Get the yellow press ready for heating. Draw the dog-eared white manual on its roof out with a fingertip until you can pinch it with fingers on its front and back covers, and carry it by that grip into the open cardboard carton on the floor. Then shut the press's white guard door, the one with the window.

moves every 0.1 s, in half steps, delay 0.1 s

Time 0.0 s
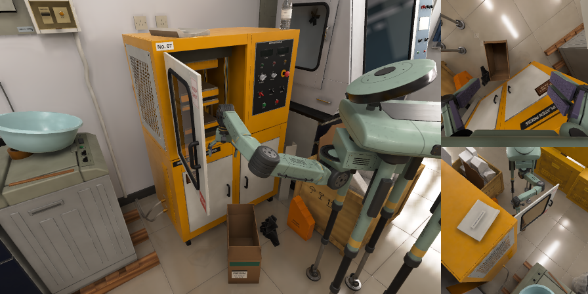C530 R500664505493600494401493508120e538621427

hold
R500494500
R500480500e500482500
R500464500e500464500
R500460500e500456500
R500468500e500464500
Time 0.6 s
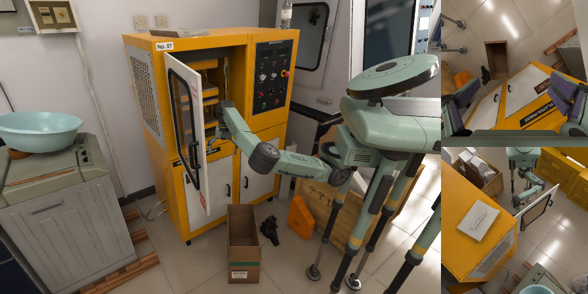C530 R500658505493600494401493508120e538618427

R500482500e501478498
Re500492500
hold
hold
hold
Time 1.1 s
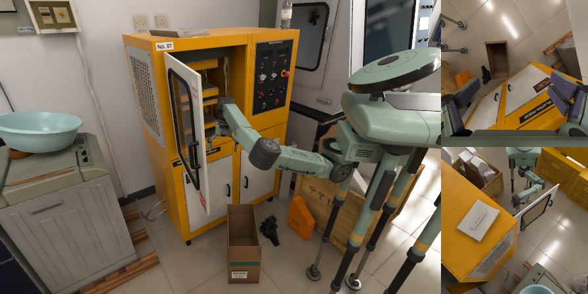C530 R500655505493600494401493508120e538613427

R498478508504504507500
R494454515508508515500
R490430522513512522500
R486416527516514527500
R486408529516514531500
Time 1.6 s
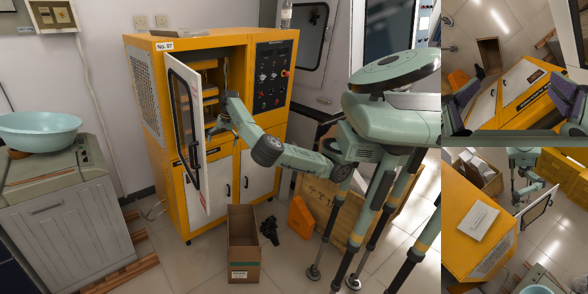C530 R498642509478597503404478515120e541607425

R488408530516514531500e512480493
R487406532516516531500e498502499
R485408531516516531500e498504501
R485408531518514532500e495508503
R487404532518514532500e492512506
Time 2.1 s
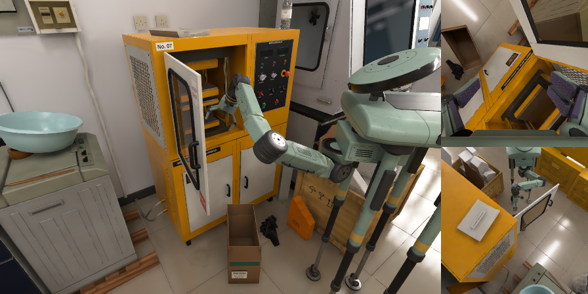C530 R495619517455587520415451521120e542605425

R487408532516516531500e494506509
R487406532516516531500e490512514
R487406532518514532500e490510514
R487406532518514532500e495504511
R487404532518516532500e489512520
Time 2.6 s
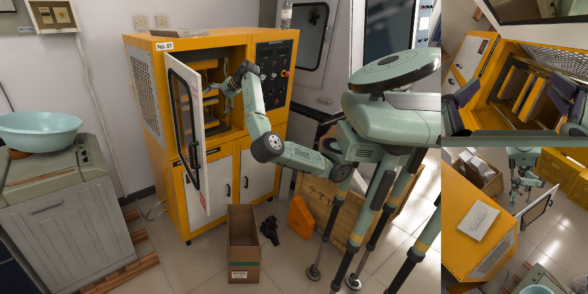C530 R492594525437567540435427522120e540607428

R487404534518516532500e487514524
R484406537518516532500e492506521
R483404541518514534500
R484400545518514534500
R482402551516516531500
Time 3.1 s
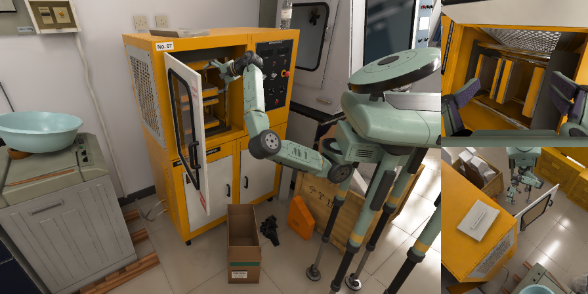C530 R488566536428537559465408515120e539606435

R479402556517516529500
R478404560517514529500
R479406563517514529500
R480410561517512529500e493506573
R482426551514510524500e494510569
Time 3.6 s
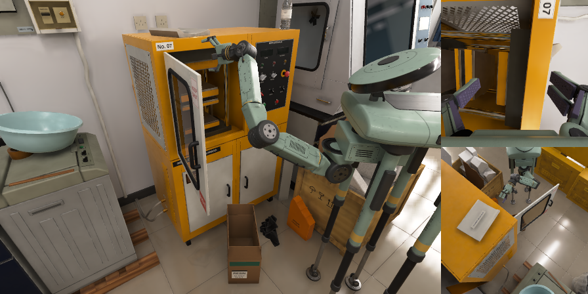C530 R483543549431513571488401506120e539603446

R483446541511508520500
R490470520
hold
R499500502
R498502501502500501500
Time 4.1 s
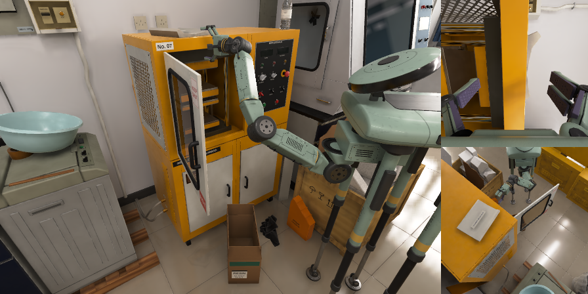C530 R481533556433501574500400501120e539603457

hold
R499500502
R493498512
R484494529
R475492545
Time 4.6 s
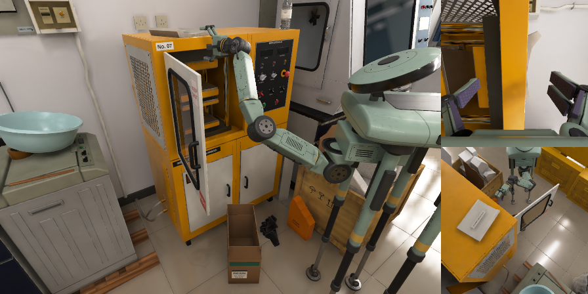C530 R479532559433500575500400500120e540602460

R471490552500498500500
R474492549
R481494538
R489496520
hold
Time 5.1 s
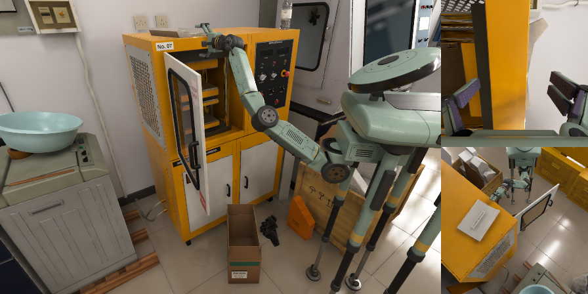C530 R473531570433501574499400500120e545598472

hold
hold
R494502507500498500500
R486500513
R480500520
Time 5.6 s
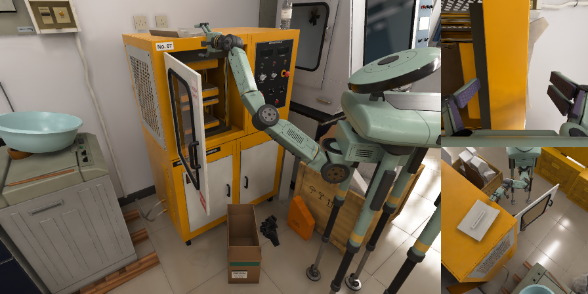C530 R472531571432500574500400500120e546598473

R477500523
R474500526
R477500525500500500490
R483504516
R492504506
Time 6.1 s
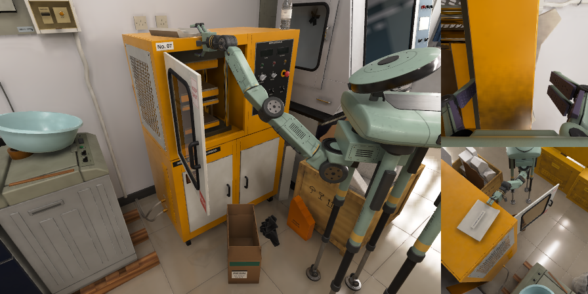C530 R466531577432501574499400500119e553593485

hold
R498506501500500500500
R498506501
hold
hold
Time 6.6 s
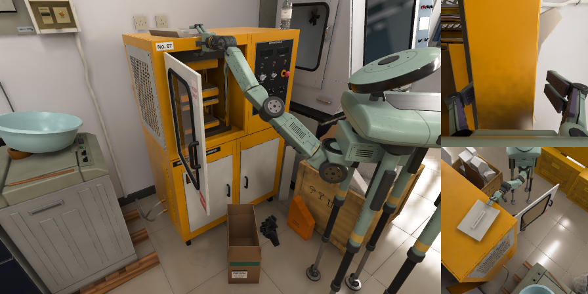C530 R466531577432500574500400500111e554593486

hold
R498508501
R498512499
R501512496
R504510493
R510510486
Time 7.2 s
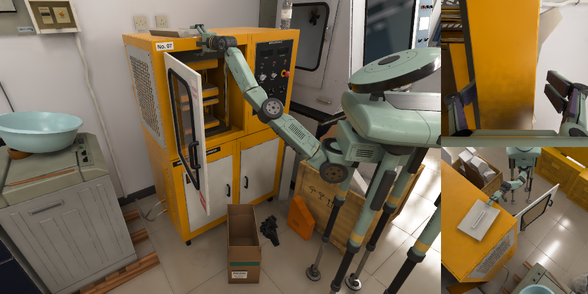C530 R467531576433499574501400500112e552594484

R518512480
R522510473
R524512471
R524512471e472524459
R524512471e475528470
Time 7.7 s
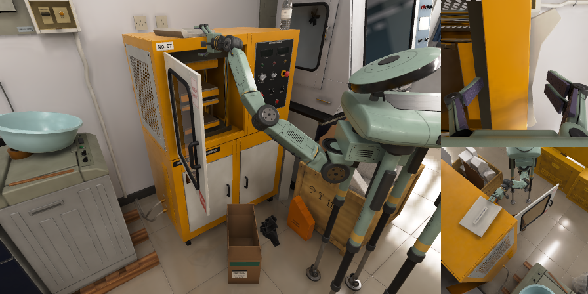C530 R474531569432499574501400500112e544599472

R519510476e481522476
R513510481e487514480
R505510489
hold
hold
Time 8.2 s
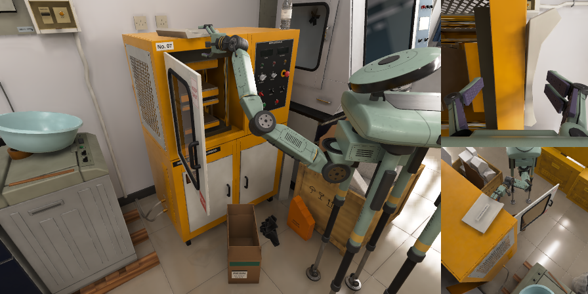C530 R478531565433499574501400500112e542602468

R496502499
R494492500
R482490512501498498500
R475490522
R469494529500498500500
R466500528
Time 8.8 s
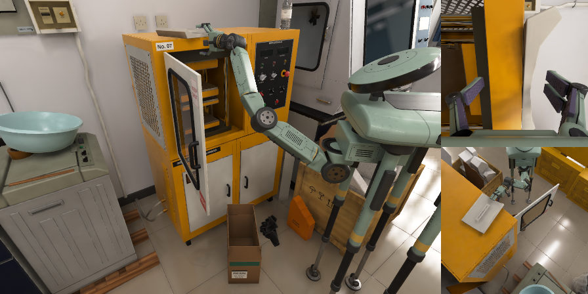C530 R474529568432500573500400500110e545599473

R479510517
R494518507
R499516498
R499512498
R501512496
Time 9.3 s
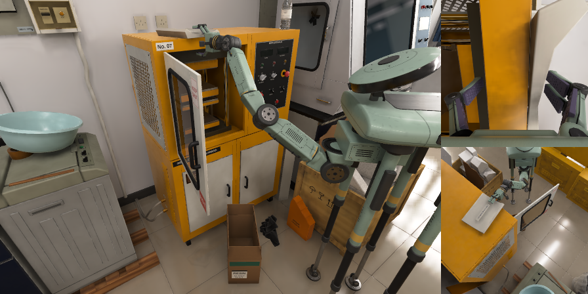C530 R470531571432500573501400500111e546598477

R506512491
R513512483
R519512476
R520512472
R520512472
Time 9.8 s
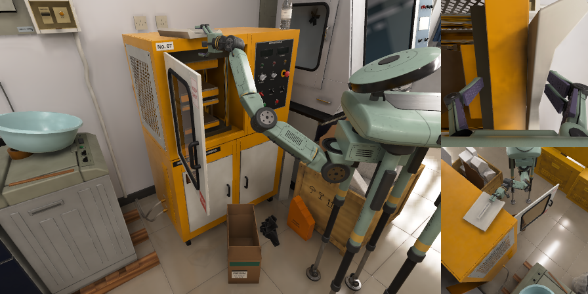C530 R474531568432499573501400500112e543600472

R517510476
R511512482
hold
R499510498
hold
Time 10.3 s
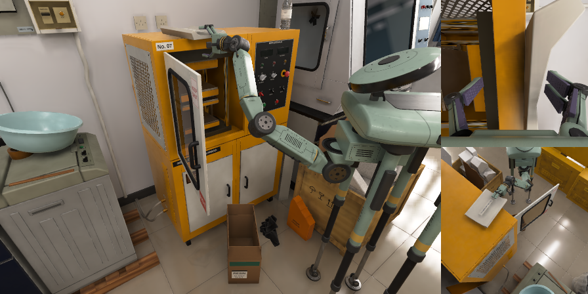C530 R478531563432499573501400500112e541602465

hold
R499498498501498498490
R501484496501498498472
R506468493501500498500
R511458490501500498460e521476520
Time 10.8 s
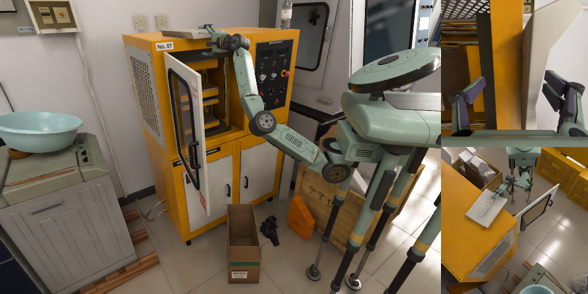C530 R478529562431500573500400500102e542601466

R511462490
R506474493
R501486496
R501494498
hold
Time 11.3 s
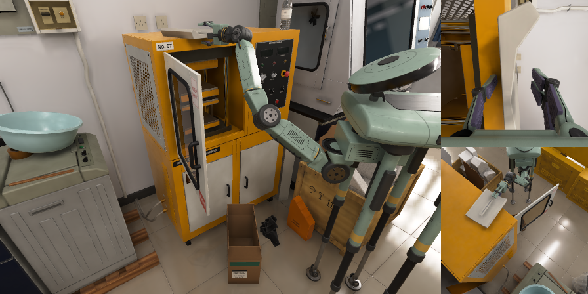C530 R480522560431500573500400500066e546595469

R500500500500500500460
R500500500500500500460
R500500500500500500460
R500500500502500501460
R500500500500500500460
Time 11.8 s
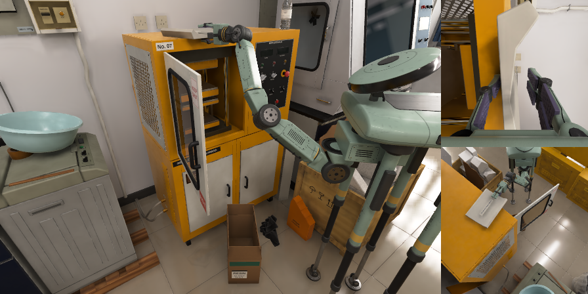C530 R480522561431500573500400500041e546595469

R500500500500500500460
hold
hold
hold
hold
R503494497
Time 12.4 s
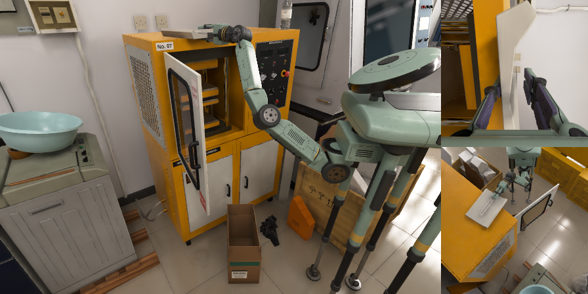C530 R480522560431500573500400500037e546595469

R506486491502500501500e500502506
R515480483e498504506
R522480479503500503500e495506495
R526482474e493506481
R523488475
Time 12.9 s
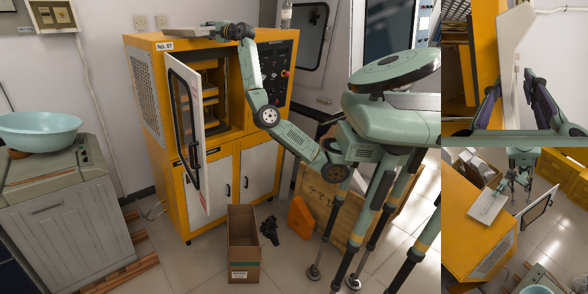C530 R484518556431499573500400499036e546596469

R514494485
hold
hold
hold
R520498480
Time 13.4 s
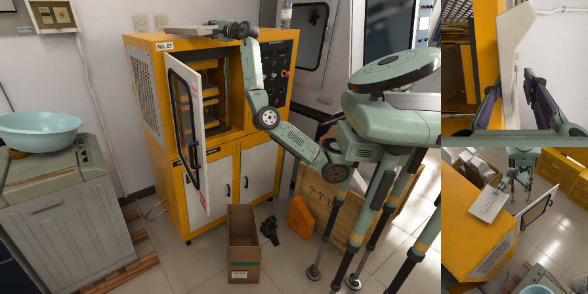C530 R486517554431499573500400499036e545596467

R540498459501502502500
R558496437
R571498422
R579498415
R580498416500502500500
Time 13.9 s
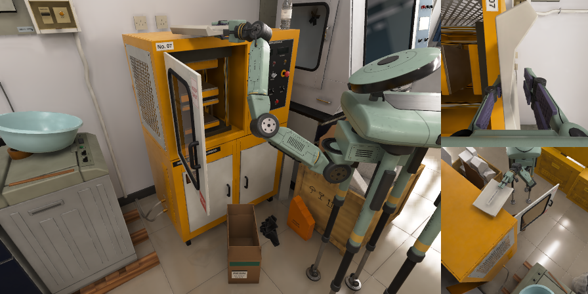C530 R500517540432498573501400499036e542599456

R578498417
R578498417500502500500e500504452
R579500415500502500500e503502457
R576508419499502498500
R558542437490502491500
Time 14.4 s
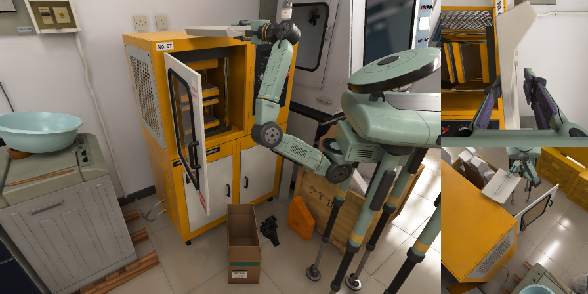C530 R521518518433500574500400500036e542600441

R538578460482500483500
R512604485477500479500
R498614499475500477500e484532491
R492616508475498477500e488528484
R493616511473498476500e499518467
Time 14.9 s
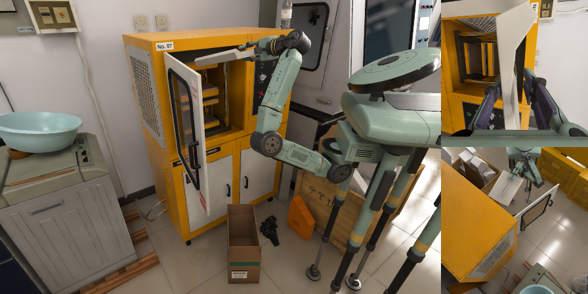C530 R527541511435524572483403518036e540605434

R492618508473498476500e507512450
R494616507475500477500e505516458
R494614509479500480500e505518460
R497618510480500480500e500524469
R499616510484498483500e496530476
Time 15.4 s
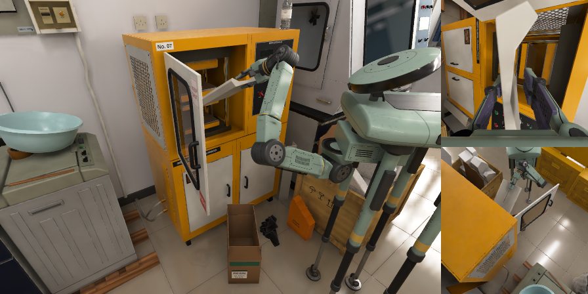C530 R525572514443553562464415539036e541610424

R503612511485498486500e502524469
R503616513487498488500e501526471
R503612511487500488500
R503616513487500486500
R503614511487498486500
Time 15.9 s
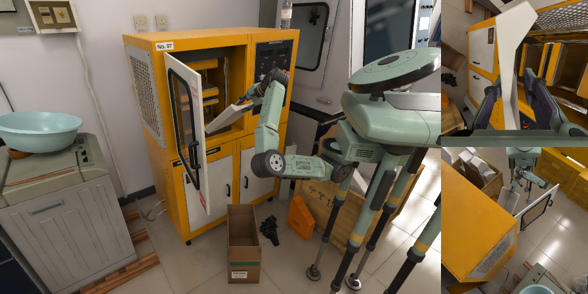C530 R525603517450568553453427549036e540617417

R505614512487498488500
R503614511487498488500e487544503
R503612513489500489500e485550508
R505612512487500486500
R506614510487496486500
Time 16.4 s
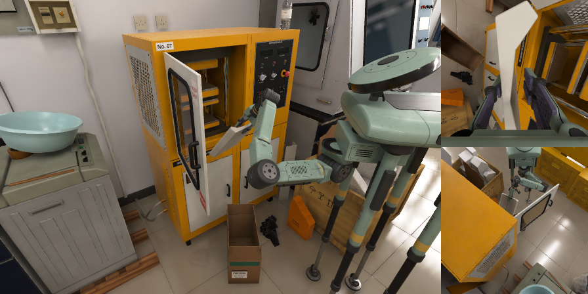C530 R526634521457579544445439557036e537629417

R507612506487492486500
R506612502488488484500
R507614498486486482500
R507612496486484482500e491544516
R510614494486484482500
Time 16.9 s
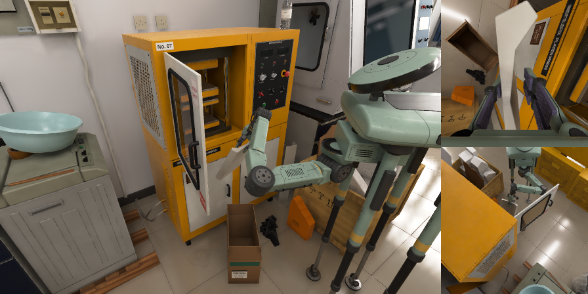C530 R528665522467590529431456557036e534639419

R507612496488484482500
R507610496489484480500
R509612496487482480500
R509616496486480482500
R507610496490476483500
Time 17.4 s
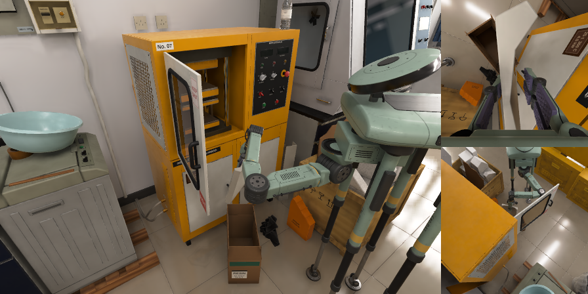C530 R530696521480597513416477549036e533651424

R508606494492472483500
R506598491494468484500
R506586493495466486500e514574508
R505576495497466489500e532620513
R505572497497468489500e552654522
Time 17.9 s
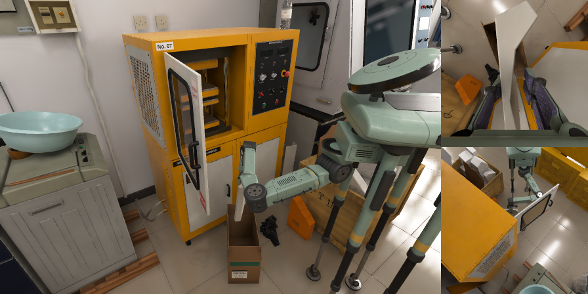C530 R531722519493600503403492525036e534667427

R503564495499472489500e562644525
R503554495498476491500e560614522
R503532497499484496500e541566517
R502514499e518528511
hold
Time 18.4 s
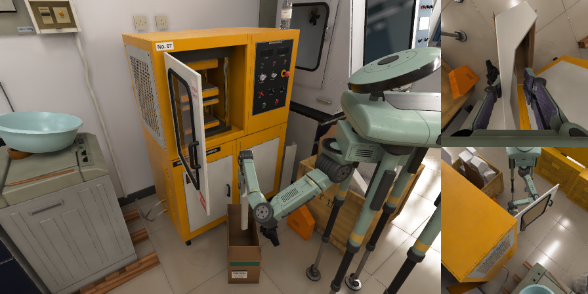C530 R533736518500600501400500504036e547698432

R498496499500500500500
R500498500
R500514500
R500536500
R500564500
